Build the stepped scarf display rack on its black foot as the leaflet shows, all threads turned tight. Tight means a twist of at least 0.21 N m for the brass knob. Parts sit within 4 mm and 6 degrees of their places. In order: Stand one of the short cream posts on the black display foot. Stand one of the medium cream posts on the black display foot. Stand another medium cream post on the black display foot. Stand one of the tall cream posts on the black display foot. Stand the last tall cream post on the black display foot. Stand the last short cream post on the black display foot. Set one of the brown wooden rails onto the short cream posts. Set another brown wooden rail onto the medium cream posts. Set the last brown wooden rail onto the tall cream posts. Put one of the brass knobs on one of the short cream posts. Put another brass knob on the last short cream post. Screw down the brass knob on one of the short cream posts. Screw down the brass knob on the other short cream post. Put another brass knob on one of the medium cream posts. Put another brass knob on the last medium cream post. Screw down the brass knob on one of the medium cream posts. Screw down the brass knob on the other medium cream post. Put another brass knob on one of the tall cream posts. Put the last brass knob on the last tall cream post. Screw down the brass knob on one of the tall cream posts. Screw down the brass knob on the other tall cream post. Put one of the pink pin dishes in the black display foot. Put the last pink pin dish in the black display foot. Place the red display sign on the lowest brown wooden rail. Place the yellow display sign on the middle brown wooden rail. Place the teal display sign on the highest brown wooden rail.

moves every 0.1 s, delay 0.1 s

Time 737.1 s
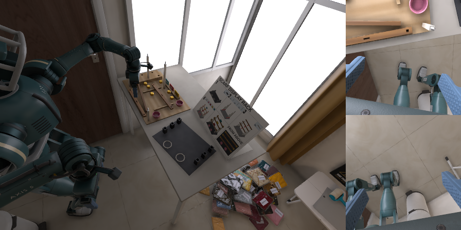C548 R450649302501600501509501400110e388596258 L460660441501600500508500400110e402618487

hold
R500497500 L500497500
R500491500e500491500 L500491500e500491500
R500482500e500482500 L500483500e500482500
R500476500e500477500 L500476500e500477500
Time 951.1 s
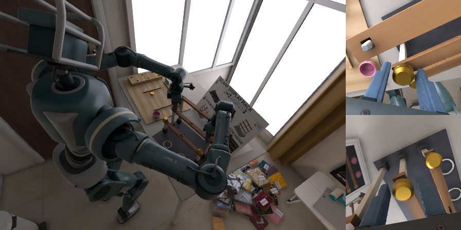C548 R561672368499600501412500452041e535621297 L515672418500600499503499400038e447615450

R500498500 L500497500
R500486500 L500484501
R499472501500500500505 L497473504500499500500
R497461504500497500500 L486476517500495500500
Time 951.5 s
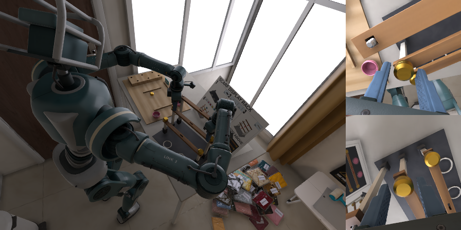C548 R561668368499600501412500453041e536621298 L515667418500600499503499400038e447614450

R494459509500493500500e504489511 L473487530500491500500
R491471516500488500500 L466501539499489500500
R488486521500483500500 L464511541499488500500
R487496522500481500500 L465517541500488501500
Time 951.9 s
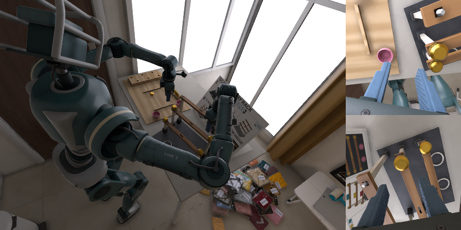C548 R557654373499600501419500441046e537617302 L504663432501600499516499401038e438610462

R486498522500481500500 L465517540500488501500
R486499523500482500500 L464517540500488501500
R486499523500482500500 L465518540500489501500
R486499523500481500500 L465518540500489501500
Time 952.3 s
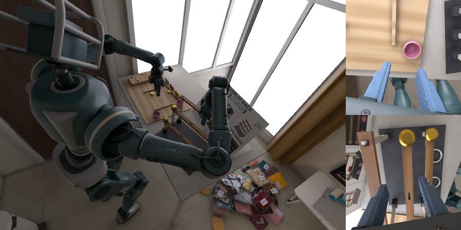C548 R551653383500600501439500421046e540617310 L488671449500600499534499406038e420614476

R486499522500481500500e504496521 L465517540500488500500
R486499522500482500500 L465517540500488500500e459503514
R487498523500482500500 L465517540500489501500e460502511
R487499523500482500500 L465517541500489501500
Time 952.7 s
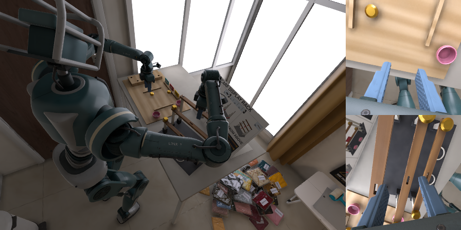C548 R545653393500600500463500407046e542616319 L473678467500600499550499413038e402617484

R487499523500482500500 L464518540500488500500
R486499522500482500500 L465518540500488500500
R486499522500481500500 L465517540500488501500
R486500523500481500500 L465517540500489501500
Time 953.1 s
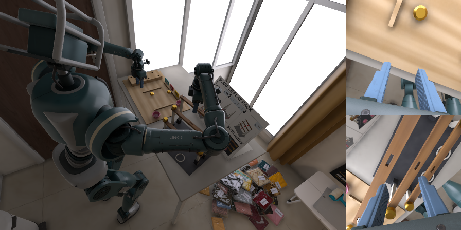C548 R539652402500600500490500400046e543615329 L457686484500600498564499423038e385620486

R487500523500481500500 L466516539501489500500
R486499523500482500500 L473514531501491500500
R486499522500482500500 L482509521500494500500
R487500522501481500500 L491505510500497500500
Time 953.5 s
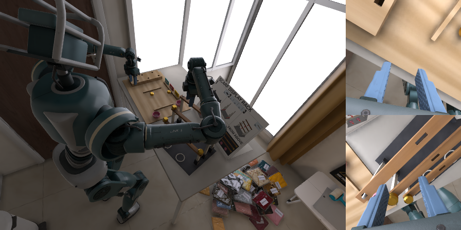C548 R533652412500600500518500402046e542615339 L445692499500600499575499434038e373623486

R487500523501481500500e496495522
R486499523500482500500 L500500500
R486499523500482500500
R486500522500482500500
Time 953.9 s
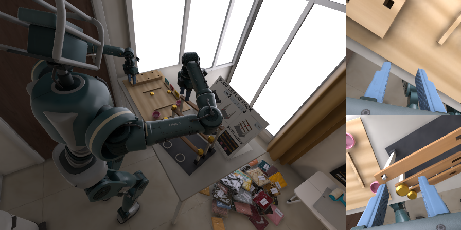C548 R527652422500600500545500411046e541614349 L443693500500600499576499435038e371623486

R486500522500481500500
R487501522500481500500
R487502523500482500500
R486504523500482500500
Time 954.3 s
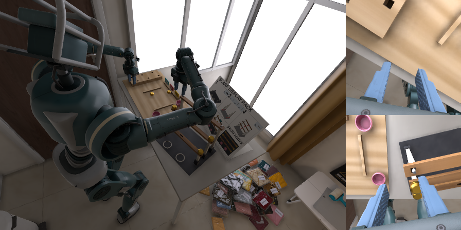C548 R521652432500600500568500427046e537614360 L443693500500600499576499435038e371623486

R486509523500481500500
R486519522500481500500
R486528522500482500500
R486534522501482500500
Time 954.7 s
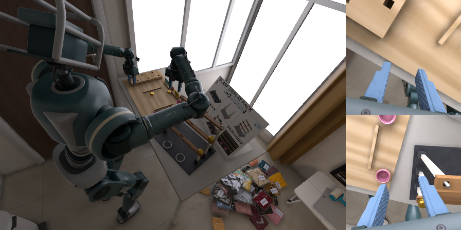C548 R515658442500600500586500449046e533615369 L443693500500600499576499435038e371623486

R486535523501482500500e488512519
R486536523500481500500
R487535523500481500500
R487536522500482500500
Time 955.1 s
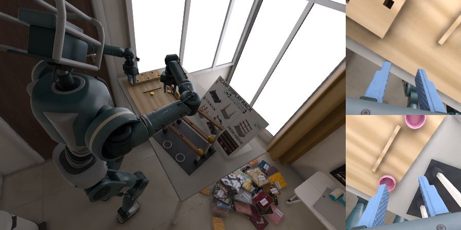C548 R509673452500600500597500475046e527621378 L443693500500600499576499435038e371623486

R486536522501482500500
R486536522501481500500
R486536522500481500500
R486535523500482500500
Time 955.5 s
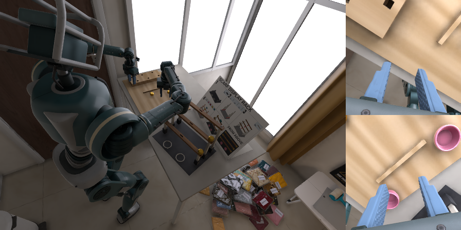C548 R503689461499600500600501503046e518629387 L443693500500600499576499435038e371623486

R487533522501483500500
R490527517501486499500
R493518512501490499500
R496509506
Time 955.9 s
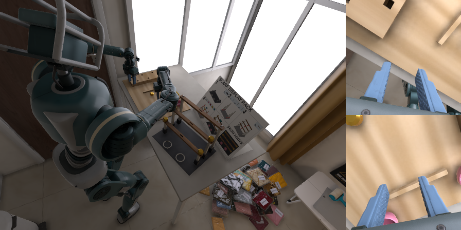C548 R498703469500600500597500526046e506636395 L443693500500600499576499435038e371623486

R499503502500499500500
hold
hold
hold
hold
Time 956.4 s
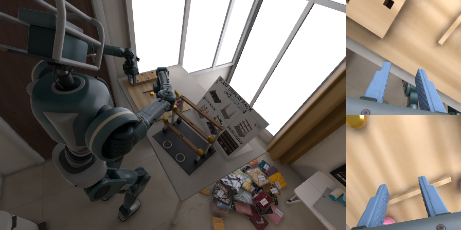C548 R497704470500600500596500528046e503637396 L443693500500600499576499435038e371623486

B502500505
B508501519
L500500501 B514502537
B519504550
B521504554
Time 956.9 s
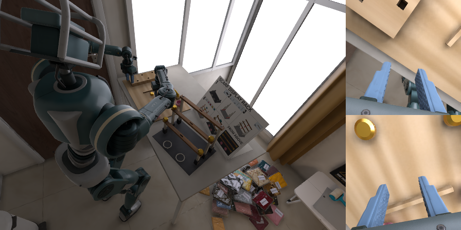C548 R493704477500600501594500533046e503637404 L437693504500600499579499439038e366623485

B519503547
B512501532
B505501513
hold
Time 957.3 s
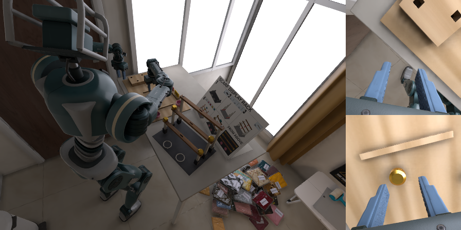C548 R480704494500600500589500546046e500637422 L421693513501600499587499451038e353623484

hold
hold
hold
R500502500
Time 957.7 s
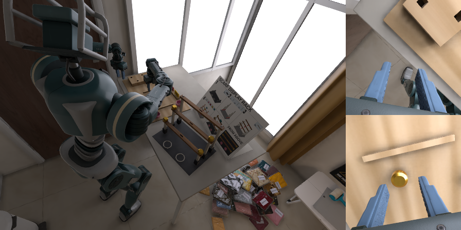C548 R480704494500600501589500546046e500637422 L421693513501600499587499451038e353623484

R498512498500500501500
R495522496
R496525496
R498521499
